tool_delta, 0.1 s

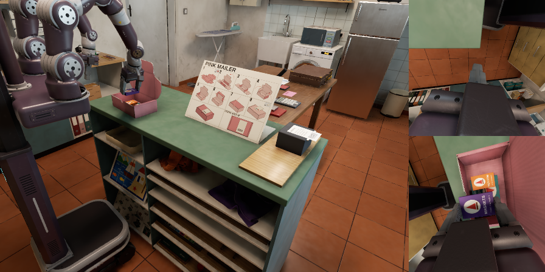R -354 428 1181, -28 93 24, 69 2 72, 74. L -625 420 1325, -17 97 -17, -68 -24 -70, 0. Base. Camera 551, 2 50 87, 100 -4 0

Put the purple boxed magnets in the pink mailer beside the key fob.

R483527527499500500491 L500499500500500500500 B500500500
